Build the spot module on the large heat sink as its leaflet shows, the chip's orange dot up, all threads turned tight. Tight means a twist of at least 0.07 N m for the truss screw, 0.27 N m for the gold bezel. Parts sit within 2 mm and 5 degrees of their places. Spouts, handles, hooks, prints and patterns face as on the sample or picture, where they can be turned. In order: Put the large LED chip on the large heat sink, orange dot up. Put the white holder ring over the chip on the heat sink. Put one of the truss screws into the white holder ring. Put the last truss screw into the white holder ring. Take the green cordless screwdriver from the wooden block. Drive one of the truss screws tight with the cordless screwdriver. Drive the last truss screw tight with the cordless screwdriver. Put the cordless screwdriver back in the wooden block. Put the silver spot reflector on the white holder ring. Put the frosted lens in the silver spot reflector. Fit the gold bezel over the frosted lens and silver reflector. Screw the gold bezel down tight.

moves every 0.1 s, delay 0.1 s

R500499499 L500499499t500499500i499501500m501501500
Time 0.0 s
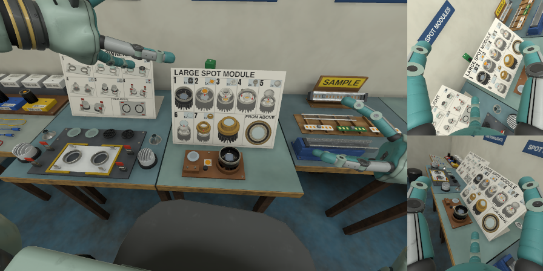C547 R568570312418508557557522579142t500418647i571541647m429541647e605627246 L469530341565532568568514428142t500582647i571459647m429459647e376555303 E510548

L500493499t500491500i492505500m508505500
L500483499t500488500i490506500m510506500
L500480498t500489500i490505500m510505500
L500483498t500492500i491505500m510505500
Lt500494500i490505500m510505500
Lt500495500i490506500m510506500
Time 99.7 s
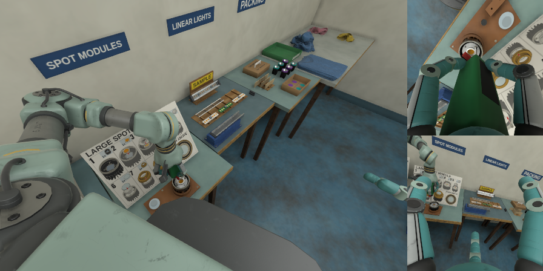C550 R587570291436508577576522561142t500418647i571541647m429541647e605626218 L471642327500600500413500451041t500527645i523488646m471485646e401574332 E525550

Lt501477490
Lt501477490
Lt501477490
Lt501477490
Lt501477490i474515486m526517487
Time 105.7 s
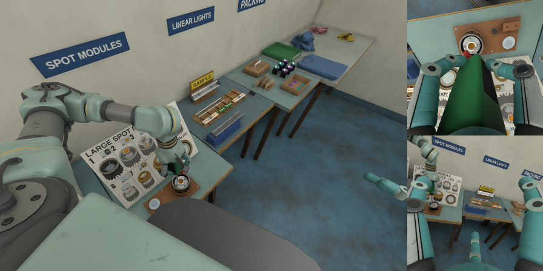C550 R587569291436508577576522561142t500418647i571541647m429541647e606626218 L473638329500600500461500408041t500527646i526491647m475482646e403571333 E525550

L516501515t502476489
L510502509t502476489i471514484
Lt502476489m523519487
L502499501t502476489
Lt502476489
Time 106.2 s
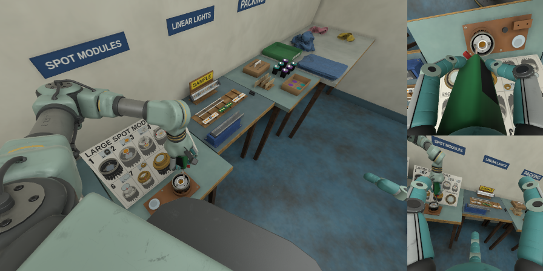C550 R587570291436508577576522561142t500418647i571541647m429541647e605626217 L478639334500600500461500408041t500527646i525490647m473483646e408571336 E525550

Lt502476489
Lt502476489
Lt502476489i472514484
L500500499t502476489
L501503499t502476489m524519487
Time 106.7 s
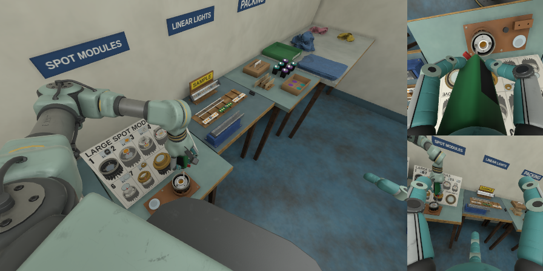C550 R587570291436508577576522561142t500418647i571541647m429541647e605626217 L478639335500600500461500408041t500526646i524489647m472484646e409571336 E525550

L501507498t502477489
L501509498t502477489
L501509499t502477489
L501508499t502476489
L500506499t502476489
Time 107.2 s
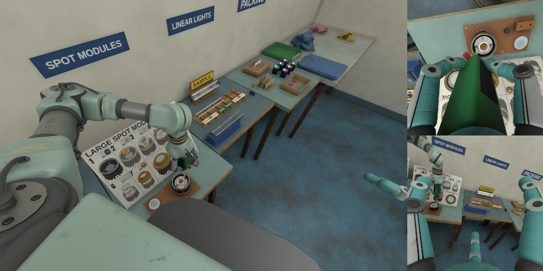C550 R587570291436508577576522561142t500418647i571541647m429541647e605626217 L479642334500600500461500408041t500526646i523489646m471484646e409573336 E525550

L500504499t502477489
L499505499t502478490
Lt502478490
Lt502478490
Lt502478490
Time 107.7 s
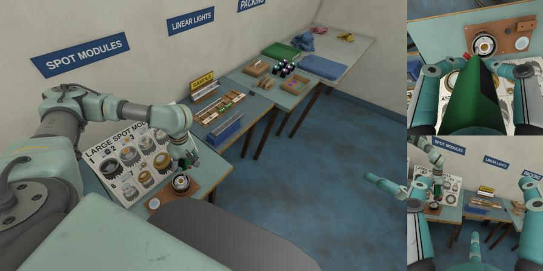C550 R587570291436508577576522561142t500418647i571541647m429541647e605626218 L479643335500600500461500408041t500527646i523489646m471485646e410574337 E525550

Lt502478490
Lt502478490
Lt502478490
Lt502478490
Lt502478490
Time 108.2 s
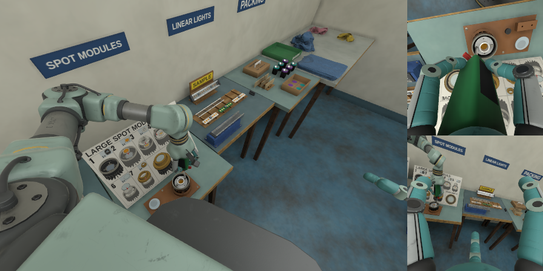C550 R587570291436508577576522561142t500418647i571541647m429541647e605626218 L479643335500600500461500408041t500527646i523489646m471485646e410574337 E525550

Lt502478490
Lt502478490
Lt502478490
Lt502478490m526517487
Lt502478490i476517485m527515487
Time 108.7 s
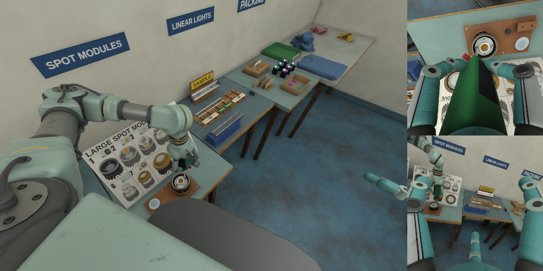C550 R587570291436508577576522561142t500418647i571541647m429541647e605626218 L479643335500600500462500408041t500527646i520487646m468487646e410574337 E525550

Lt501478490i478519485m530512487
Lt501478490i480521485
Lt501478490i481522485m532509487
hold
Lt501478490i483524485m534506487
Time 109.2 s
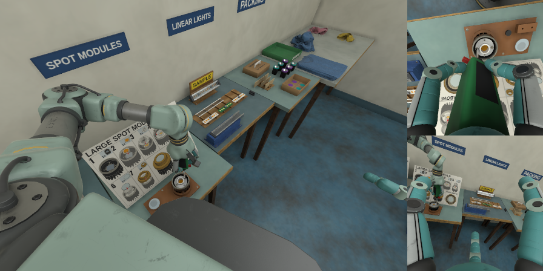C550 R587570291436508577576522561142t500418647i571541647m429541647e605626218 L479643335501600500463500407041t500526645i517485645m464490646e409574337 E525550

hold
Lt501478490i484525485m535505487
L497501500t501478490i484526485m536504487
L497498500
L497496500501500501500i484527484m536503487
L498495500501496501500i484527484m537502487
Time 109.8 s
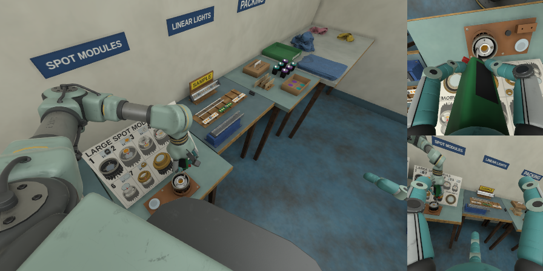C550 R587570291436508577576522561142t500418647i571541647m429541647e605626218 L479643335501600499464500407041t500526645i517486646m465490646e409574337 E525550

L498494500501490501500
L498494500501484501500e501500501
L498494500501479500500i483526484m537502486
L499495500501475500500
L500495500501474500500
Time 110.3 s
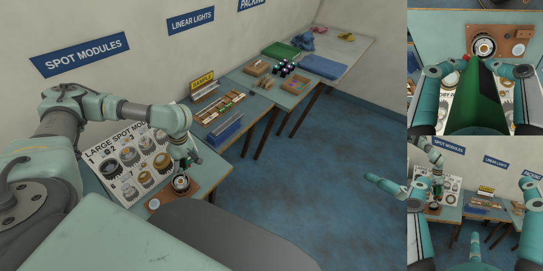C550 R587569291436508577576522561142t500418647i571541647m429541647e605626217 L479643334500600500479500402041t500527646i521489646m469486646e409574336 E525550

L500494500500473500500t500477489i478521484m532508486
L500494500500473500500
L500493500500473500500i473516484m527513486
L500489500501478500500t501477489i471513484m525515486
L500484499t501477489i471511485m523517486
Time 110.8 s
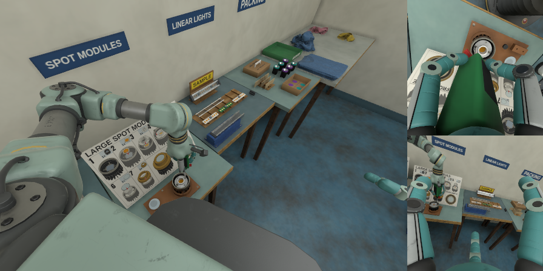C550 R587569291436508577576522561142t500418647i571541647m429541647e606626218 L479642335500600500514500401041t500526645i528495646m478479646e409572336 E525550

L496475500501493500500
L492464503502497500500t501478490i470511485m523518487
L484452509505497500500t501478489i469511484m522519486
L476443515508497500500t501478489i469510484m522520486
L469438520511497500500t501477489i469510484m522520486
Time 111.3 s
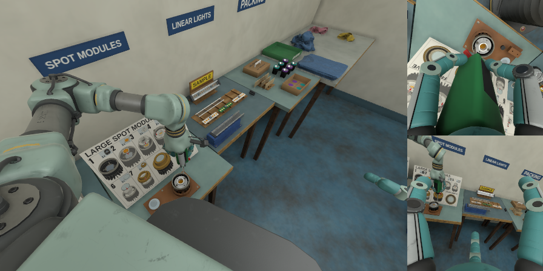C550 R587569291436508577576522561142t500418647i571541647m429541647e605626217 L477633336500600502527502404041t500526645i528494646m477480646e407566337 E525550

L464434522513496500500t501477489i469510484m522520486
L462433524513496499500t501478489i469510484m523521486
L461432524513496499500t502478489i469510484
L461432524513496499500t502478489
L462432524513496500500t502478490m524520486
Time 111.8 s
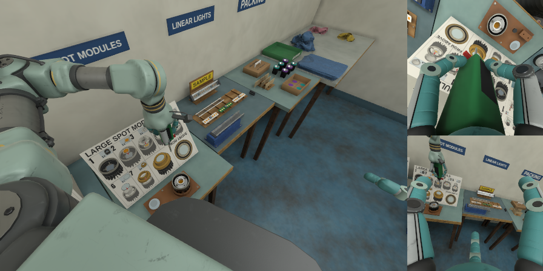C550 R587569291436508577576522561142t500418647i571541647m429541647e606626218 L465609345500599517532516406041t500526645i526491646m474482646e395553329 E525550

L459437526512496500500t502478490
L455445527509495500500t502478490i470510485m525520486
L448458530504495499500t502478490
L440472532499495499500t502478489i471511484
L434483535495496499500t502478489
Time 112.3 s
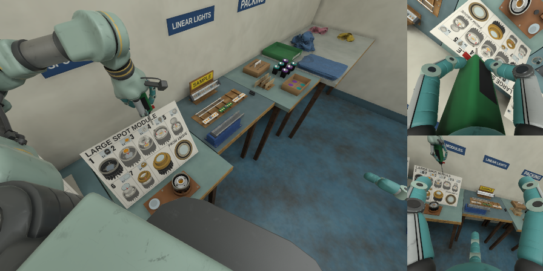C550 R587569291436508577576522561142t500418647i571541647m429541647e606626218 L449587356499595530537528411041t500526645i524489646m471484646e383546318 E525550

L430491536492496499500t502478489
L428494537491496499500t502478490
L428495536491496499500t502478490
L430500535491496499500t502478490
L433507533491496500500t502478489m527519485
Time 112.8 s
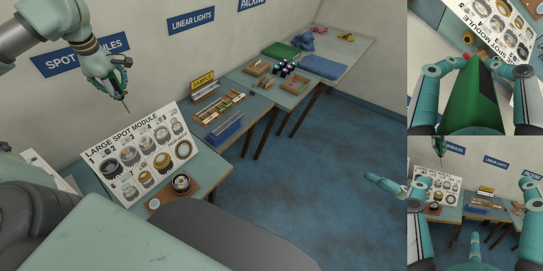C550 R587569291436508577576522561142t500418647i571541647m429541647e606626218 L424584369500598521542519411041t500526645i523489646m471484646e377549310 E525550

L438521529490496500500t502478489
L444535526490495500500t502478490i471511484
L450548522491495500500t502478490
L455557520491495500500t502478490
L462563516493496501500t502478490
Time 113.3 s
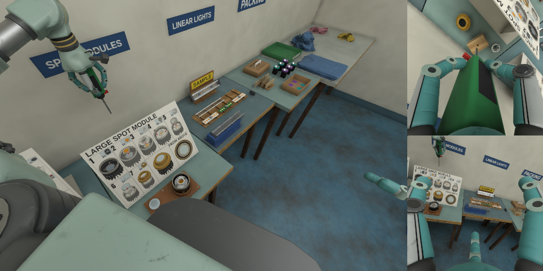C550 R587569291436508577576522561142t500418647i571541647m429541647e606626218 L401592380501600508547507412041t500526645i523488646m470484646e378550311 E525550

L471568512494497501500t502478490
L481572507t502479490
L490575503t502479490
L496570500t502479490
L499561499t502479490
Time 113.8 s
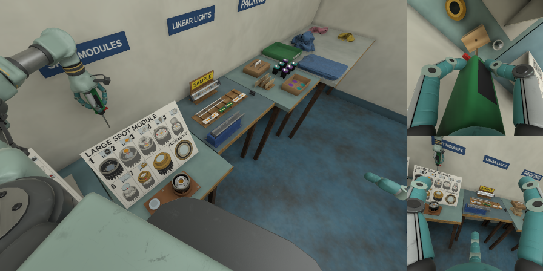C550 R587569291436508577576522561142t500418647i571541647m429541647e606626217 L389618385500600500551499414041t500526645i522488646m470485646e381555315 E525550

L500542498t502479490i473513484
L501524498t502479490
L501509498t502479490m529518485
L501501498500500500500t502479490
Lt502479490
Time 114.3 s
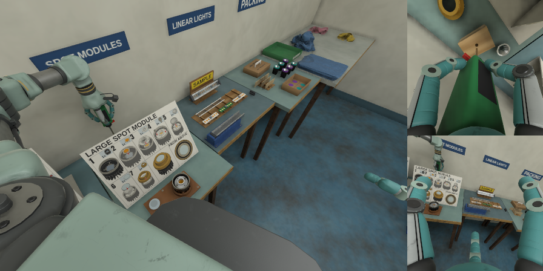C550 R587569291436508577576522561142t500418647i571541647m429541647e606626217 L389635385500600500550500414041t500526645i522488646m470485646e382560316 E525550

Lt502479490
Lt502479490
L501498498501503500500t502479490
L501500497501507500500t502479490m529517485
L500503496502513499500t502479490
L500506495503518499500t502479490
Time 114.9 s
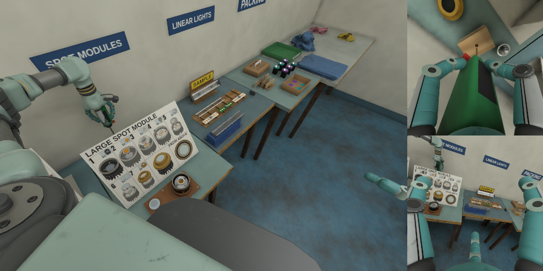C550 R587569291436508577576522561142t500418647i571541647m429541647e606626217 L389635385500600500549500413041t500526645i522488646m470485646e382560316 E525550

L500508495503520498500t502479490i472513484
L500510495503518499500t502479490
L500513497502514499500t502479490
L500518497t502479490
L500524498t502479490e507506508
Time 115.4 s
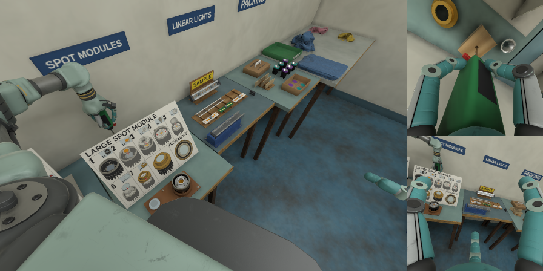C550 R587569291436508577576522561142t500418647i571541647m429541647e606626217 L389639384502600503528502404041t500526645i522488646m470484646e381561314 E525550

L501530498t502479491
L501532498t502479491
L501531498t502479491
L500525498t502479490
L501519499t501481491i475512486m527516487
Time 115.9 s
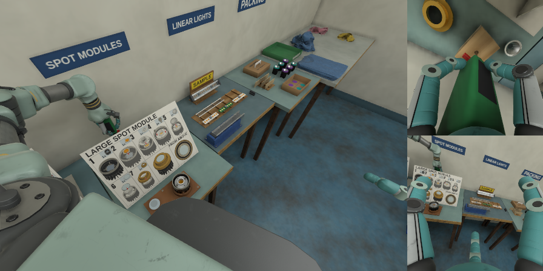C550 R587569291436508577576522561142t500418647i571541647m429541647e606626217 L389651384502600503525502403041t500526646i522488646m470484646e383564317 E525550

Lt501491497i488506495m513508496
Lt500501500i500499500m500500501
L500500498t500502500i501499500m499499500
Lt500503500i502499500m498499500
Lt500503500i503498500m497498500
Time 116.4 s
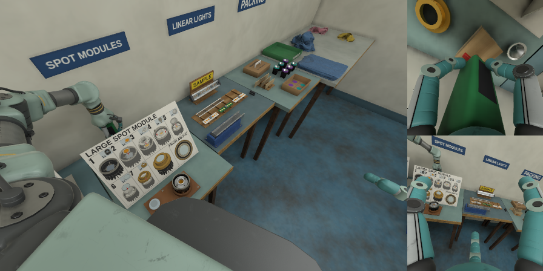C550 R587569291436508577576522561142t500418647i571541647m429541647e606626217 L389656384502600503525502403045t500528646i524487647m468483647e385567318 E525550

Lt500510500i511493499m493495499
Li510493500m494496500
Lt500508501i507495500m498498500
Lm502500500
Lm503501500
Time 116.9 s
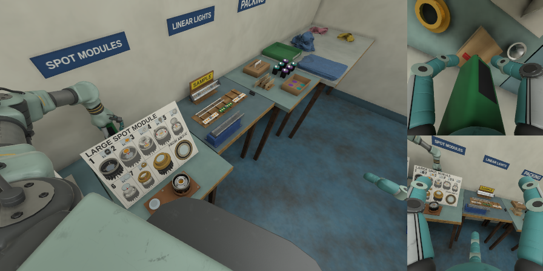C550 R587569291436508577576522561142t500418647i571541647m429541647e606626217 L389656384502600503525503403064t500538646i534481647m462479647e385567318 E525550

hold
L501498499
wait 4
L501498498
hold
hold
L501498498
hold
hold
hold
L501491499499500501500
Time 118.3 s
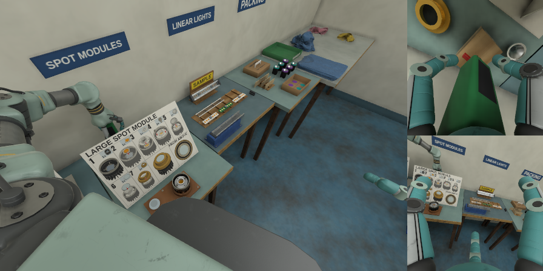C550 R587569291436508577576522561142t500418647i571541647m429541647e606626217 L389656384502600503525503403064t500540647i534481647m465480647e385567318 E525550

L501483499498500502500
L501470499497500502500
L500459499497500502500
L500449499
L500444498499501501500
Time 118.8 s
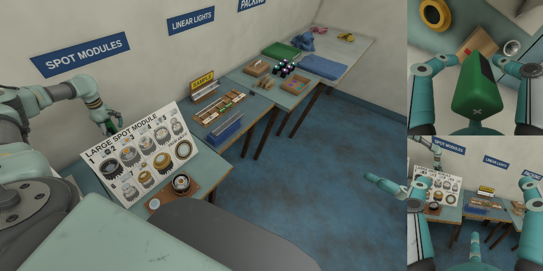C550 R587569291436508577576522561142t500418647i571541647m429541647e606626217 L389648384501600500525500403064t500540647i534481647m465480647e384564318 E525550

L500444497500502501500
L500449495500505500500
L499461493500511500500
L498473490500517500500
L496484488500522500500
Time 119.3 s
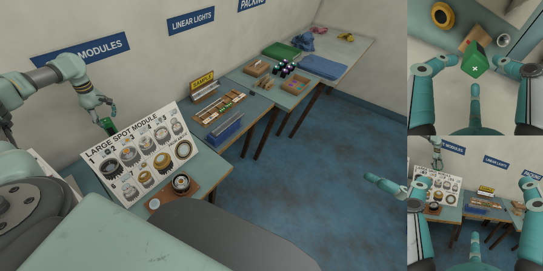C550 R587569291436508577576522561142t500418647i571541647m429541647e606626217 L389630383500600500519500402064t500540647i534481647m465480647e380558314 E525550

L496491486500525500500
L495494485500527500500
L496496484500528500500
L496496484500528500500
L496496484500528500500
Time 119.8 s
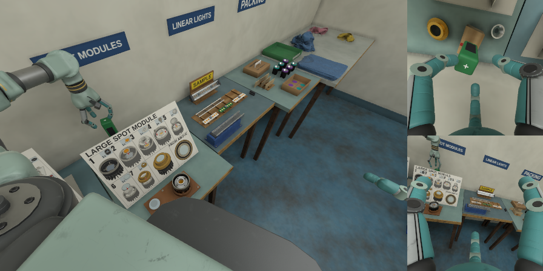C550 R587569291436508577576522561142t500418647i571541647m429541647e606626217 L387627378500600500486500401064t500540647i534481647m465480647e377556310 E525550

L496496484500528500500
L496496484500528500500
L496497484500528500500
L496497484500528500500
L496497484500528500500
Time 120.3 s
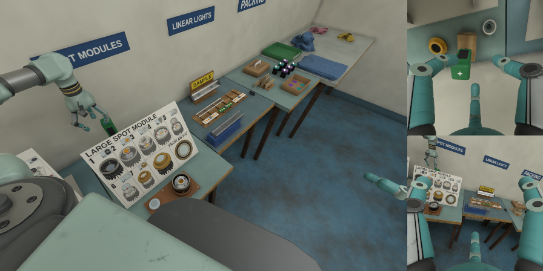C550 R587569291436508577576522561142t500418647i571541647m429541647e606626218 L386627373500600500452500412064t500540647i534481647m465480647e374555305 E525550

L496496484500528500500
L496496485500528500500
L496496485500528500500
L495496485500527500500
L496496484500528500500
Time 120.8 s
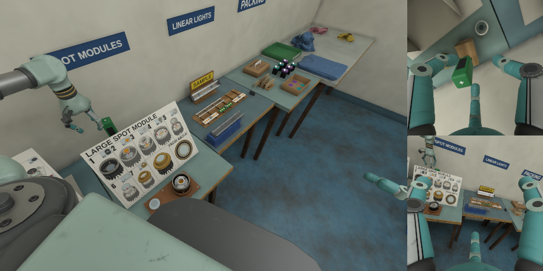C550 R587569291436508577576522561142t500418647i571541647m429541647e606626218 L384626368500600500424500435064t500540647i534481647m465480647e371553300 E525550

L496497484500528500500
L496499485500528500500
L497502488500528500500
L497506490500528500500
L498509492500528500500e498503497
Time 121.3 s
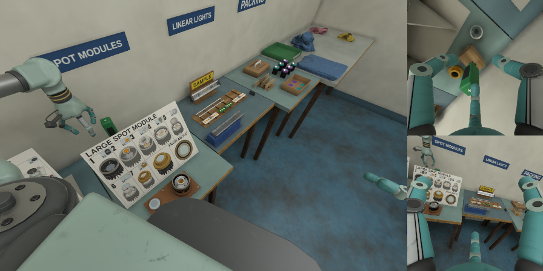C550 R587569291436508577576522561142t500418647i571541647m429541647e606626218 L382626363500600500406500466064t500540647i534481647m465480647e369552296 E525550

L499511493500528500500e498503497
L499512493500528500500e498504498
L499512493501528500500
L499512493500528500500
L498513493500528500500
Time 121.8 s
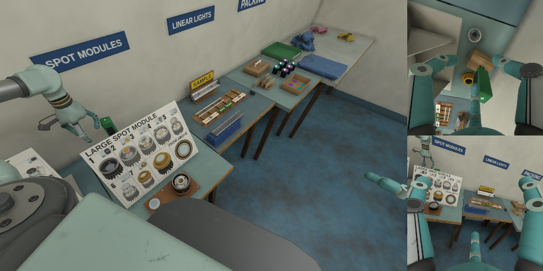C550 R587569291436508577576522561142t500418647i571541647m429541647e606626218 L382630361500600500400500502064t500540647i534481647m465480647e368552294 E525550

L499512494500528500500
L499513494500527500500
L499513494501527500500
L499513494501528500500
L499515494501527500500
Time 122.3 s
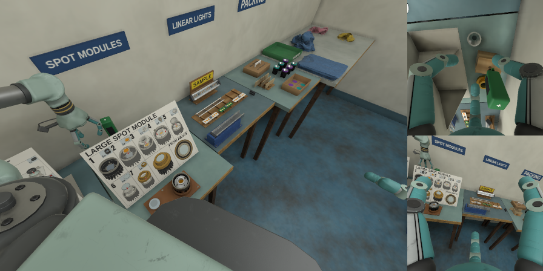C550 R587569291436508577576522561142t500418647i571541647m429541647e606626218 L381636359500600500407500536064t500540647i534481647m465480647e368552294 E525550

L499518494500526500500
L499529494500521500500
L499542496500515500500
L500557497500509500500
L500566498
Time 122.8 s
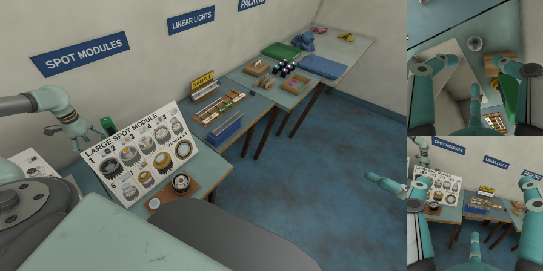C550 R587569291436508577576522561142t500418647i571541647m429541647e606626218 L381646358501600500421501561064t500540647i534481647m465480647e369553296 E525550

L500564498
L500555498501501501500e516520527
L500537498
hold
hold
